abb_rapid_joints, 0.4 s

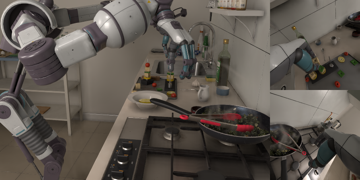R joints 75 74 -31 102 43 -115 80, 627 -656 269, -3 -1 -100, 25 -97 1, 76, tips 21 10 153, 30 106 155, 5 106 155. L joints 121 37 -100 97 79 -50 47, 797 9 191, -6 -16 -98, -92 39 -1, 11, tips 21 -37 153, 23 -81 155, 9 -56 78. Torso joints 489. Base. Camera 355 -1470 480, 14 94 -32, 99 -15 0
T_ROB_R: MoveAbsJ [74.9,73.7,-31.5,102.2,43.4,-115.2,79.6], vmax, fine, tool0;
T_ROB_R: g_MoveTo 76.3;
T_ROB_R: Set_thumb [21.5,9.6,153.3];
T_ROB_R: Set_index [29.6,106.1,154.7];
T_ROB_R: Set_middle [5.3,106.5,154.5];
T_ROB_L: MoveAbsJ [121.4,36.7,-100.3,96.8,78.7,-50.0,47.1], vmax, fine, tool0;
T_ROB_L: g_MoveTo 11.0;
T_ROB_L: Set_thumb [21.4,-36.8,153.2];
T_ROB_L: Set_index [22.9,-80.6,155.4];
T_ROB_L: Set_middle [8.6,-55.8,78.4];
Set_torso [489.5];
Set_base [0.0,0.0,0.0];

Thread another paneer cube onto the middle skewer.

T_ROB_R: g_MoveTo 76.5;
T_ROB_R: Set_thumb [21.5,9.7,153.3];
T_ROB_R: Set_index [29.9,106.7,154.7];
T_ROB_R: Set_middle [5.4,105.7,154.7];
T_ROB_L: MoveAbsJ [118.0,36.5,-102.1,97.0,74.1,-46.8,49.3], vmax, fine, tool0;
T_ROB_L: g_MoveTo 0.0;
T_ROB_L: Set_thumb [22.4,-46.5,151.1];
T_ROB_L: Set_index [24.2,-70.5,153.0];
T_ROB_L: Set_middle [8.6,-55.8,78.3];
Set_base [0.2,0.0,0.0];
